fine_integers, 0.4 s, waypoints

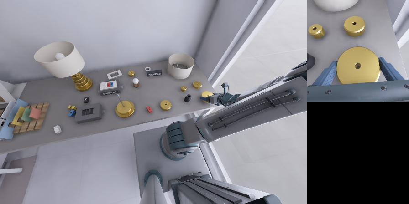R 321 -346 37, 69 4 -72, 6 -100 0, 91. Base. Head -12 59. Camera -10 134 657, 51 -11 -85, -21 -98 0
32117,-34570,3749,-28896,-902,-11648,9133,0,0,0,-2163,10241

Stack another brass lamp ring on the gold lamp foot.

32642,-27519,9749,-27775,-4092,-11212,8132,1,0,-2,-2178,10212
